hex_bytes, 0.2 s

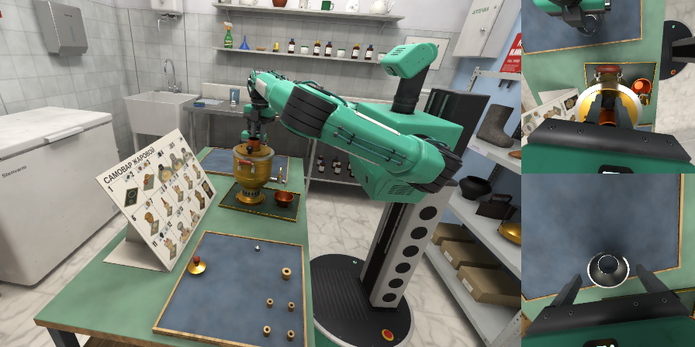R -4 452 1089, 0 100 0, 98 0 -21, 102. L 11 295 902, 0 100 1, 91 0 -42, 24. Base. Camera 541, 3 44 90, 100 -8 0

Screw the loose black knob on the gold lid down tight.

8008008008008008001268028087FC7F580BCF2D1B800800800
